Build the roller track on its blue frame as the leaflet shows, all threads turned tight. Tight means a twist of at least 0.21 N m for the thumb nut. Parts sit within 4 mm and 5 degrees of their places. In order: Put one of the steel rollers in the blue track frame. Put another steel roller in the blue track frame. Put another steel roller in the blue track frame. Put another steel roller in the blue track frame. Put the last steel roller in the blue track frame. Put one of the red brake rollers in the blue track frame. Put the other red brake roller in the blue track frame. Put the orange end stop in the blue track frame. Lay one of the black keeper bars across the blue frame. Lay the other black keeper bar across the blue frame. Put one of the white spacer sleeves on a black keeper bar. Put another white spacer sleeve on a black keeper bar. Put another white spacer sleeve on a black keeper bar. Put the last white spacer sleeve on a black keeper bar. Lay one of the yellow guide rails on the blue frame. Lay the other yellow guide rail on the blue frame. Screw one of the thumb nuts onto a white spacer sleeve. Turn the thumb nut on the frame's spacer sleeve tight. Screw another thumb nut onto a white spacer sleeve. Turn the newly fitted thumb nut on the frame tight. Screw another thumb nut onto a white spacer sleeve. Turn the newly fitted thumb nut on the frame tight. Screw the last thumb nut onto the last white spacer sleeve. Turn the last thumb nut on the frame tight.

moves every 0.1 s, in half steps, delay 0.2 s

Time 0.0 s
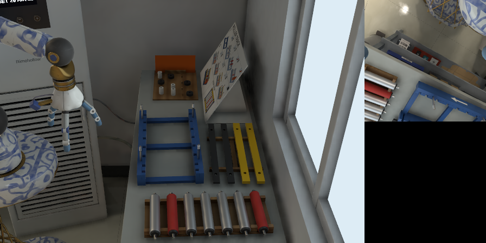C534 R420695522500600501499499600142t500418647i571541647m429541647e342618541

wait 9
R500502500500502500500
R502512499500512500500t500506500i495497500m505497500
R505528497500526500500t500512500i490494500m510494500
R511550496500546500500t500511500i490494500m510494500
R517572493500566500500t500509499i491495499m509495499
R521588493500574500500t500506500i491495500m509495500
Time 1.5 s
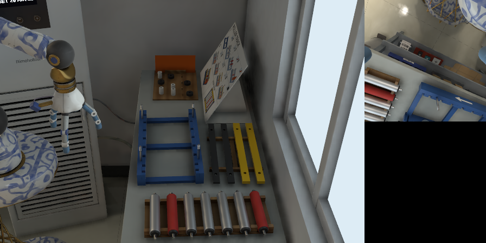C534 R420699522500600501512499599130t500427647i563536647m437536647e345618542

R520594491500576500500t500505500i490495500m510495500
R518590492499576498500t500506500i490494500m510494500
R517582493499576498500t500507500i490494500m510494500
R516576496499576498500t500508500i490494500m510494500
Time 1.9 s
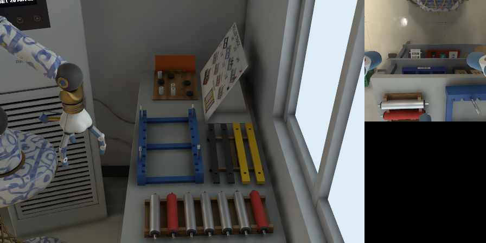C534 R424717520499600501561500579107t500436647i552530647m448530647e357618542

R516572496500576500500t500508500i490494500m510494500
R513568495500572500500t500508500i490494500m510494500
R512562493499564498500t500508500i490494500m510494500
R510546497499546498500t500508500i490494500m510494500
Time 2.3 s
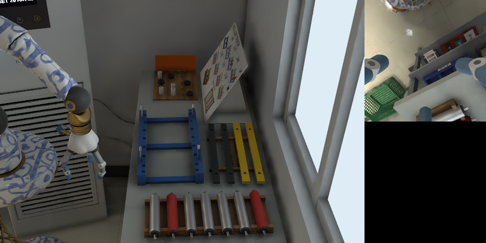C534 R428733519499600500593501536082t500445647i540523647m460523647e370621542

R506528499500530500500t500511500i495497500m505497500
R502512499500514500500t500512500i496498500m504498500
Rt500512500
Rt500506498i490494497m510494497
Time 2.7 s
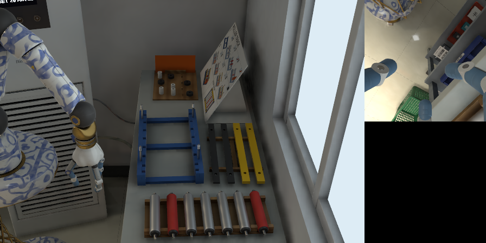C534 R429742518499600500600501505058t500459647i530517647m470517647e377623542

R500500500t500502500i499500500m501500500
Rt500502500
B504500500
Rt500501500i502501500m498501500 B511500500
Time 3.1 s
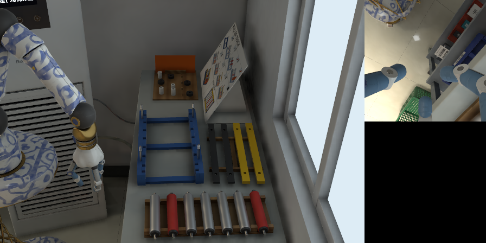C534 R429742518499600500600501505047t500465646i525515646m474515646e377623542

B520500500
B528499500
B534499500
B539499500
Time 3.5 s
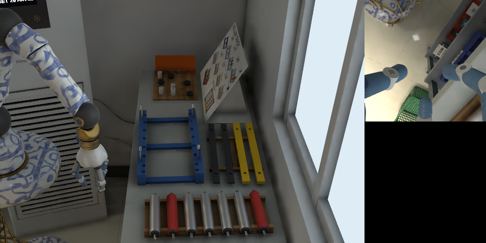C534 R436742518500600500600500505050t500467646i528517646m472517646e384622542

B543499500
B546499500
B546499500
B545499500
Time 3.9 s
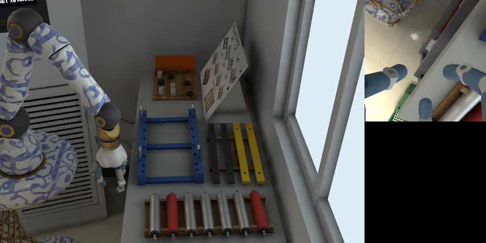C534 R454742518500600500600500505050t500467646i528517646m472517646e401622542

B542499500
B538499500
B532500500
B525500500
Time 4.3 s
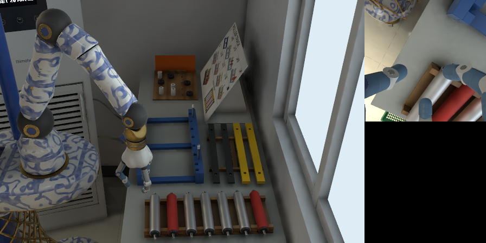C534 R470742517499600500600501505050t500467646i528517646m472517646e419623542

B518500500
B509499500
hold
hold
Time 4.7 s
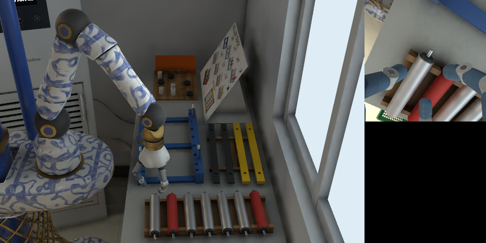C534 R480742518499600500600501505050t500467646i528517646m472517646e427623542

hold
hold
hold
R501500497
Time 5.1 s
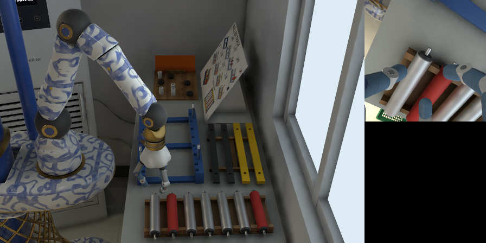C534 R480742517499600500600501505050t500467646i528517646m472517646e427622542

R500502484
R502506467
R503516445
R504524431500502500500
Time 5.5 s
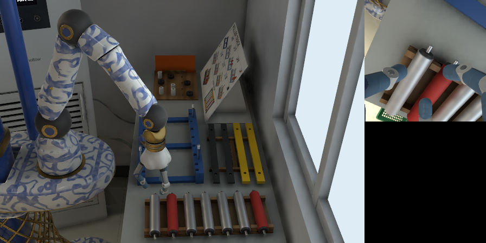C534 R480743513499600500600501505050t500467646i528517646m472517646e429623541

R504534438
R502540455
R500548477499500498500
R501552490
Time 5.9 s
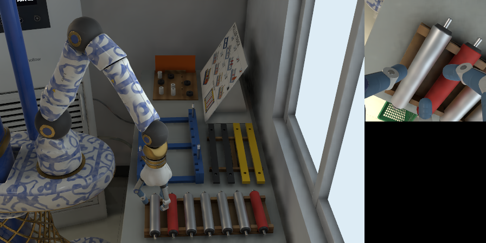C534 R481749502499600500600501505050t500467646i528517646m472517646e437627536

R501544497
R500532500
R499516503
hold
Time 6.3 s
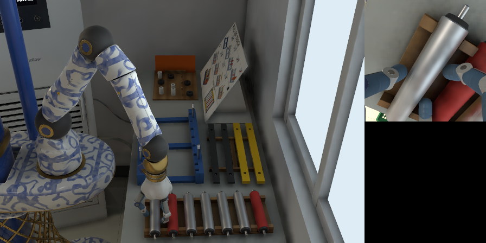C534 R481759501500600500600500505050t500467646i528517646m472517646e443631533

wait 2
Rt500502500i498499500m502499500
Rt500504500i496498500m504498500
Rt500504500
Rt500504500i496497500m504498500
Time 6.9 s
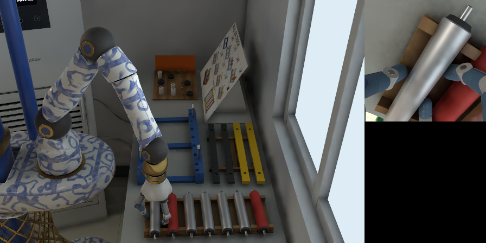C534 R481759501500600500600500505048t500468646i528516646m472516646e443631533

Rt500501500i499499500m501499500
Rt500504499i495496498m505496498
Rt500508497i491494496m509494496
Rt500509497i491494496m509494496
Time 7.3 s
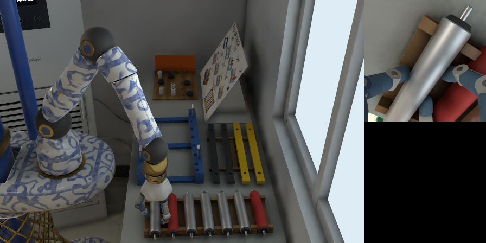C534 R481759501500600500600500505043t500470647i525515647m475515647e443631533

R500496500t500510497i492494497m508494497
R500480500t500511497i495494498m504494498
R500460504m503493499
R499442526500506500500t500510497i498493499
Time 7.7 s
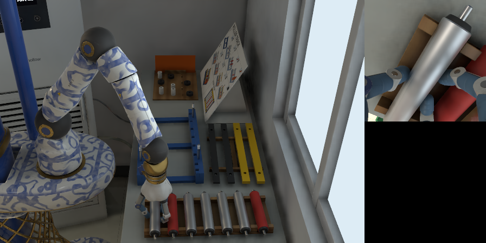C534 R481759501500600500600500505035t500471646i519514645m481514645e443631533

R500430553500516500500t500509497i495494497m506494497
R502428575500526500500
R503434590501534502500
R503440597501536502500
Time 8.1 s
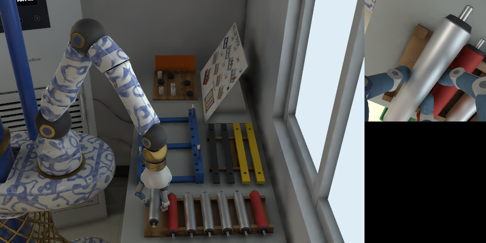C534 R481746508501600500600499497034t500471647i518514645m482514645e431624540

R505442601500536500500
R504446604500536500500
R504452608501536502500
R505458610501536502500
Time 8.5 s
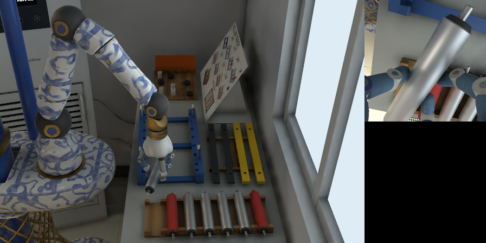C534 R482733531500600499595499469033t500471647i518514644m483514644e419620546

R504466613500536500500
R504474615502536499500
R505480617503536501500
R506488619503536501500
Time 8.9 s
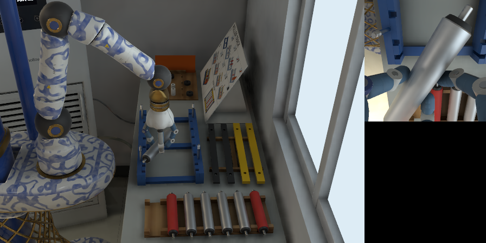C534 R483726552500600499585499448033t500471647i518514644m483514644e414619548

R506494619502536499500i496494498m503494498
R505496617502536499500
R505498617503536501500
R506500619503534501500
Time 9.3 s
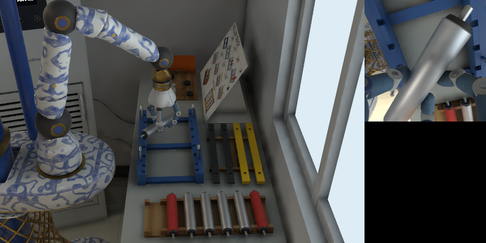C534 R484724576500600499569499428033t500471647i518514644m483514644e418620555

R504502620502534499500
R502502616502536499500
R503504614502538499500e522524563
R504508604502540499500
